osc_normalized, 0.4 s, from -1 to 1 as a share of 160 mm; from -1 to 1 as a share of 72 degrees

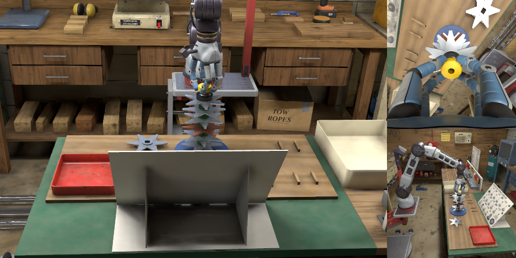R 810 -47 249, 0 0 -100, -87 -50 -1, 16, tips 19 -16 145, 18 16 146, -18 16 146, -18 -17 146. Base. Camera 2215 -193 844, -88 7 -47, 6 100 3

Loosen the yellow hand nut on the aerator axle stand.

[-0.003, 0.003, 0.000, -0.002, 0.000, 0.713, 0.98, 0.001, 0.026, -0.012, 0.000, -0.044, -0.025, 0.000, -0.037, -0.025, 0.000, 0.038, -0.026, 0.000, 0.000, 0.000]
